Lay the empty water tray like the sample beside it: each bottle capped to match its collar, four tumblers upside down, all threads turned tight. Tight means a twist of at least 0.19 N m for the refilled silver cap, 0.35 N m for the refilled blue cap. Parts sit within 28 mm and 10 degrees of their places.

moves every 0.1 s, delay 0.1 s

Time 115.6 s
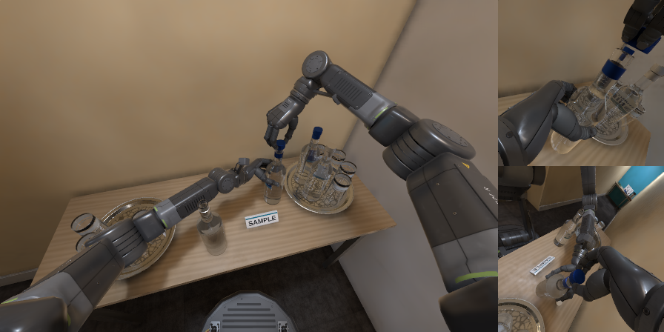C548 R522595363500600500411500454024t515527624i523567625m506565625r490543556l478542551e577558311 L523636363587548490488502401065t519495625i522415625m504415625r488416622l473417609e421609289 E500547

R505501504495500510500
R505502505495500511500
R505503505495500509500 Lt495451488
R502504502
R499503500
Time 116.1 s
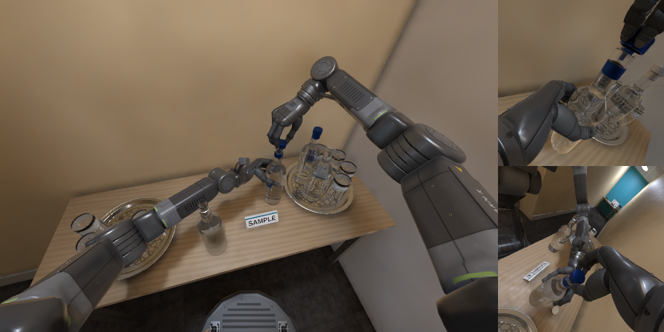C548 R524596364486599493412484454024t515527624i523567625m506565625r490543556l478542551e575561312 L523636363587548490488501401065t519495625i522415625m505415625r488416622l473417609e421609289 E500547

R497502498500500500500 Lt494451488r500507499
R496500498
R496499498
R496499498 Lt493451488m500513498
R497500498502500498500
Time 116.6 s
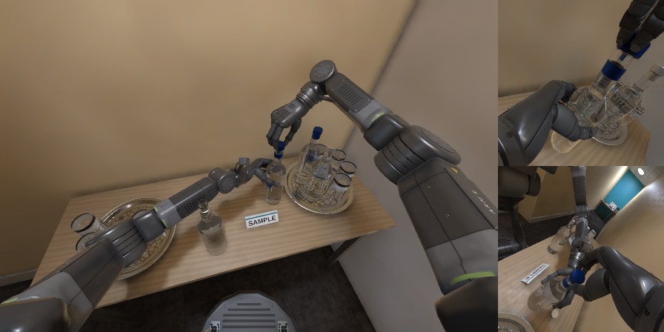C548 R522597364485598492413483454024t515527624i523567625m506565625r490543556l478542551e575562312 L523636363587548490488501401065t518495625i522415625m505415625r488416621l473417609e421609289 E500547

R497500498503500495500
R497499498504500492500
R497499499505500491500
R498500499504500493500
R499501500503500495500
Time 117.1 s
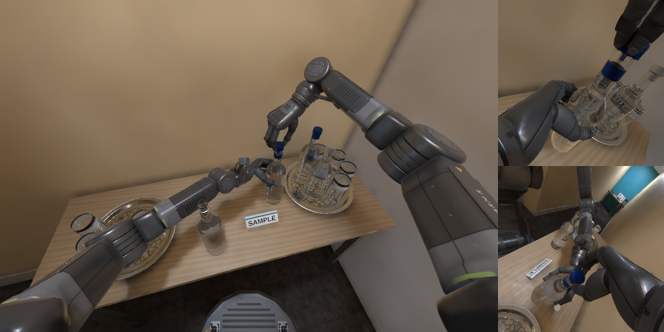C548 R521598363495600498411494454024t515527624i523567625m506565625r490543556l478542551e576561311 L523636363587548490488501401065t517495625i522415625m505415625r488415621l473417609e421609289 E500547

R501501500501500497500
R501501500 Lt493450488m500513498r501507500
hold
hold
hold
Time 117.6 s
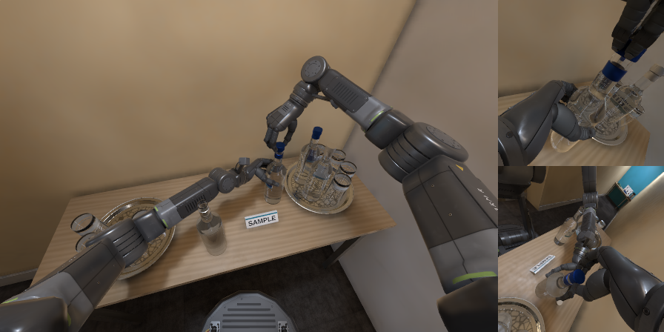C548 R522599364500600500411500454024t515527624i523567625m506565625r490543556l478542551e576560311 L523636363587548490488501401065t517495625i522415625m505415625r489415621l473417609e421609289 E500547

hold
R499500500
hold
R498499500
hold
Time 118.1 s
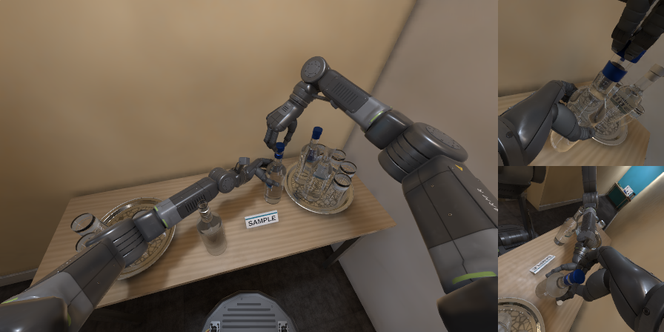C548 R522599364500600500411500454024t515527624i523567625m506565625r490543556l478542551e576560311 L523636363587548490488501401065t516495625i522415625m505414625r489415621l473417609e421609290 E500547

R499499500
hold
hold
R499500500
R499502500
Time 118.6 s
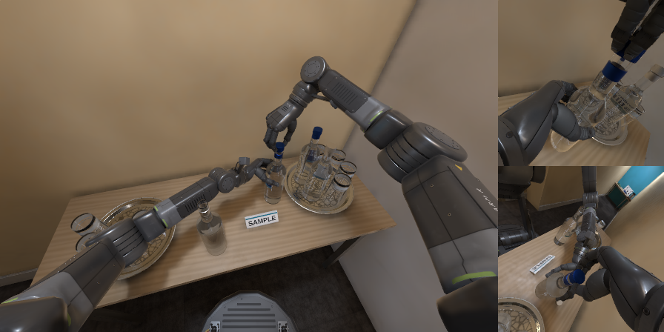C548 R522599364500600500411500454024t515527624i523567625m506565625r490543556l478542551e575560311 L523636363587548490488501401065t516495625i522415625m505414625r489415621l473417609e421609290 E500547

R499503500
R499503500500502500500
R500501500500513500500
R500499500501526500500e530504489
R501499499501537500500
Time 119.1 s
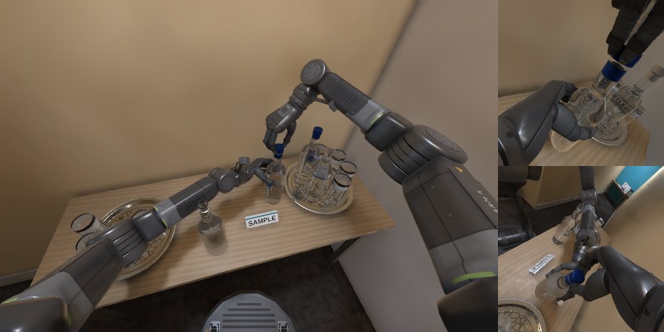C548 R522600364500600500408500461023t515528624i523567625m506564625r490543556l478542551e578562310 L523636363587547490488501401065t516495625i522415625m505414625r489415621l473417609e421609290 E500547

R500499499500544500500
R500499499500547500500t502524492i498486495m500491497
R499499500500547501500e530493483
R498499500500547501500
R498498500500545501500e512493493
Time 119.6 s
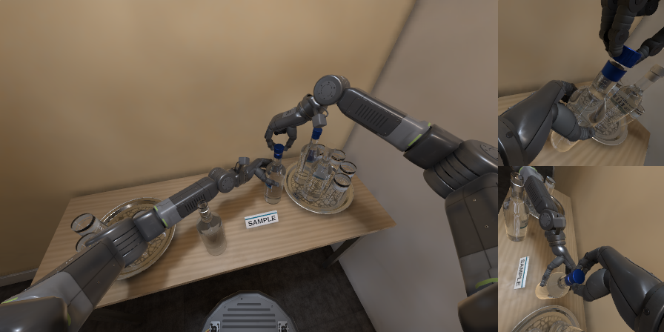C548 R522601364501600500407501538023t514527624i523567625m506564625r490543556l478542551e596562301 L522636363587548490488501401065t516495625i522415625m505414625r489415621l473417609e421609290 E500547

R497498500500544501500
R498498500500545500500
R498498501500547500500
R498498501500548500500 Lt493451487i498526496m501514498
R498498501500550500500t505525492
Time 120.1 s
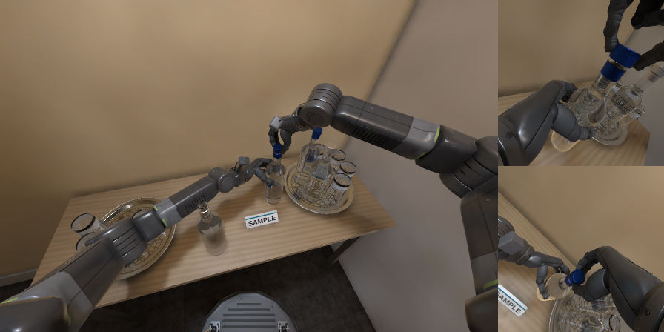C548 R522600363500600500465500594023t513527624i523567624m506565625r490543556l478542551e598559301 L522636363587548490488500401065t516495625i522415625m505414625r489415621l473417609e421609290 E500547

R499498502500550500500
R499498502500546499500
R499498501500539499500e467497515
R499498500500527499500
R500498500500513499500
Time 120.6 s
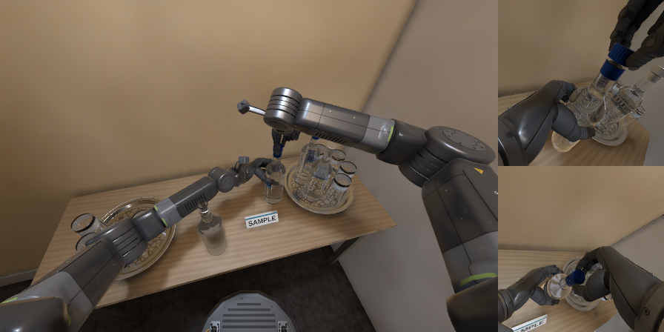C548 R522600364499600500546500589023t513527624i523567624m506565625r490543556l478542551e583559309 L522636363587547490488500401065t517494625i522414625m506414625r489414622l473417609e421609290 E500547

hold
R500498500499501500500t506525492
R500498500
hold
Rt503513497i499493499m500495499
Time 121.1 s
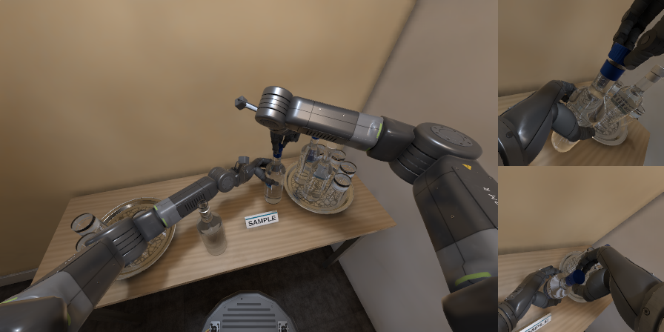C548 R522600364500600500555500583023t514527624i523567624m506564625r490543556l478542551e580559310 L522636363587548490488500401065t517494624i522414625m506414625r489414622l473417609e421609290 E500547

Rt499500500i500499500m500500501
Rt499499500i500501500m500501500
Rt500499500i500502500m500502500
Rt500500499i500503500m500503500
Rt501499500i500503500m500503500
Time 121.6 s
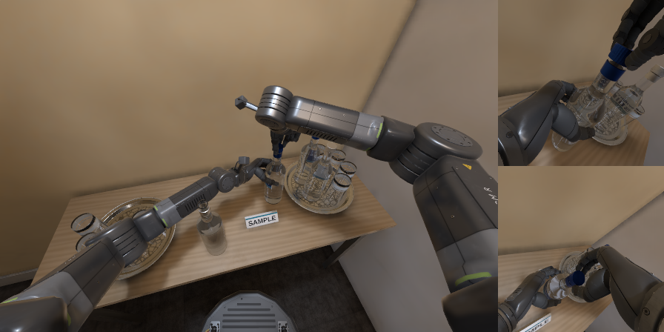C548 R522600364500600500556500583028t513523625i523568625m506566626r490543556l478542551e580559310 L523636363587548490488500401065t516495624i522415625m506414625r489414622l473417609e421609290 E500547

Rt502493499i500509500m500509499r500498504l501498502
Rt503493499r500499504l500499503
Ri500505501r500498507l501498506
Rt501499500i500500501m500503500l500499504
Ri500499500r500500504
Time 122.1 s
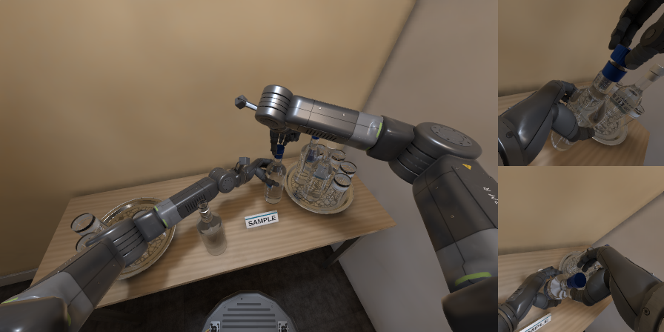C548 R522600364500600500556500583045t515516624i523577625m506575625r490541560l478540554e579559310 L523636363587548490488501401065t516495624i522415625m506414625r489414621l473417609e421609290 E500547

R500501499r500500502l500500502
R500502499500493500500r500500502
R500501499500481500500t500501500
R499499499500469500500r500500502l501500501
R500499499500459500500
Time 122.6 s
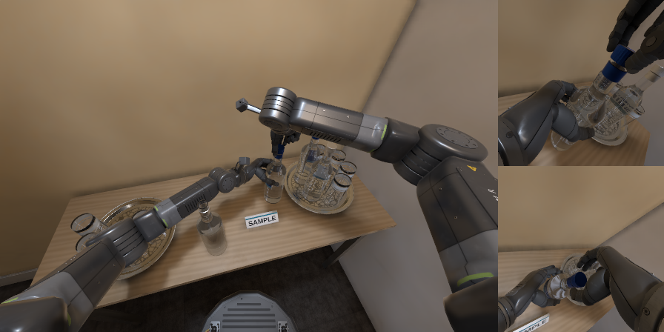C548 R522601364500600500544500590045t515517624i523576625m506577625r490541565l478540558e583559309 L523636363587548490488501401065t515495624i522415625m506414625r489414621l473417609e421609289 E500547

R500499499500453500500e535498482
R500499499500451500500l500499501
R499499499500452501500
R499499499500453501500
R499499499500455501500
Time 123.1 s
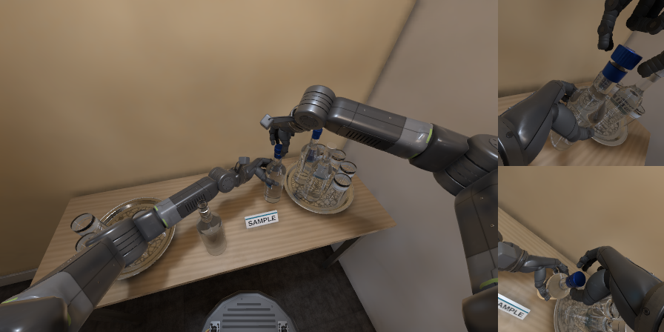C548 R522601363501600499463501593044t515517624i523576625m506577625r490541566l478539560e598559301 L523636363587548490488501401065t515495624i522415625m506414625r489414621l473417609e421609290 E500547

R499499500500455501500
R499499500500455500500
R499499500500455500500 Lt495452488r500508499
R499499499500453500500
R499499499500452500500
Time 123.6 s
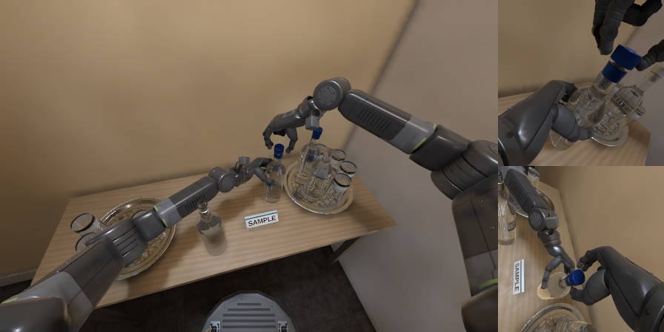C548 R522601364501600499407501536044t515517624i523576625m506577625r490541566l478539560e596562301 L522636363587548490489501401065t515494624i522414625m506414625r489413621l473417609e421609290 E500547

R498498499501452500500
R498498499501458501500e462492518
R499499499500467500500 Lt496452488m499515498
R500499499500481500500
hold
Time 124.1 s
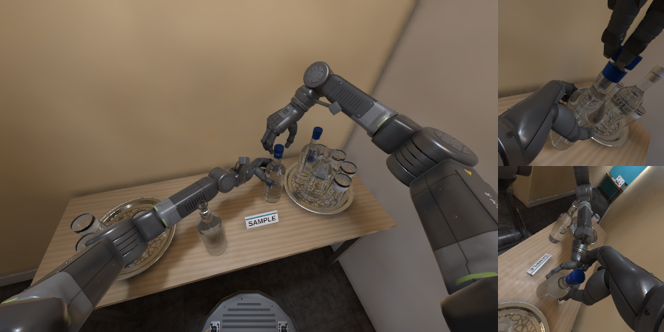C548 R522601363500600500409500459044t515517624i523576625m506577625r490541566l478539560e578561310 L523636363587548490489501401065t515494624i522414625m506414625r489413621l473417609e421609289 E500547

hold
R500499499500500499500
R500499499
Rt500505500i500496500m500496500
R499499499 Lt497452488
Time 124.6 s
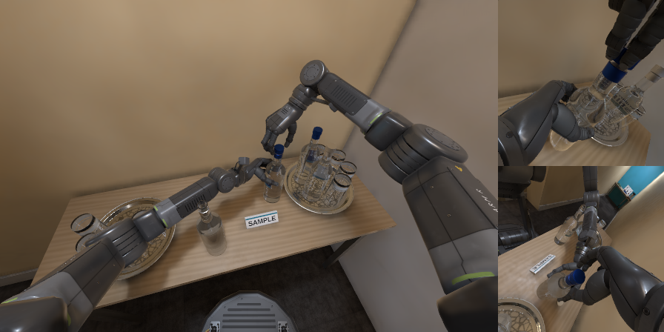C548 R522601363500600500411500454044t515517624i523576625m506577625r490541566l478539560e576561311 L522636363587548490489501401065t515494624i522414625m505414625r489413621l473417609e421609289 E500547

Ri500496500m500496500
Rt500504500i500496500m500496500
Ri500496500m500496500
Rt500503500i500496500m500496500
Rt500503500i500496500m500496500
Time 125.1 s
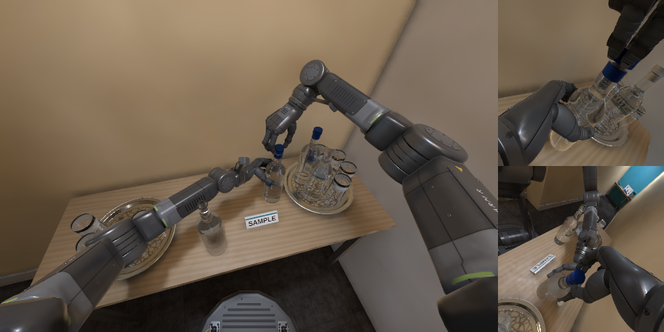C548 R522601363500600500411500454031t515523624i523570625m506570625r490541566l478539560e576561311 L522636363587548490489501401065t515494624i522414625m505414625r489413621l473417609e421609289 E500547

Rt500504500i500498500m500496500
Rt500499500i500501500m500496500
Rt500501500i500499500m500501500
Rt501514497i499492498m500495498r500500498l501501499 Lt498452488
Rt502526492i499487497m499490496r500500497l501500497
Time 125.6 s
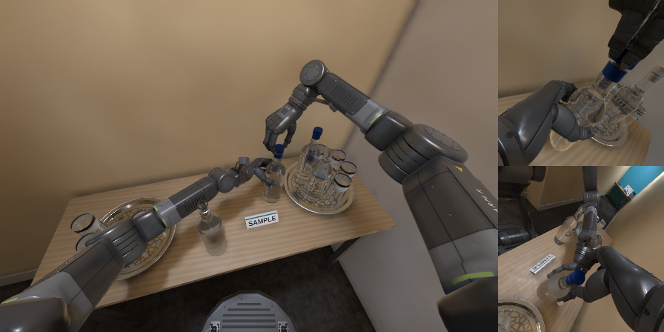C548 R522601363500600500411500454029t515524624i524569625m506566625r490541566l478539560e576561311 L522636363587548490489501401065t515494624i522414625m505414625r489413621l473417609e421609289 E500547

R500499498500507500500t502522493i499489497l501501497
R500499498500519500500t503524492i498487496m499489496r500500497
R500499499501532500500r500500497l501500497
R500499499501541500500l500500498e539504482
R500499499500546500500t504525491i498486496r500500497l500500498
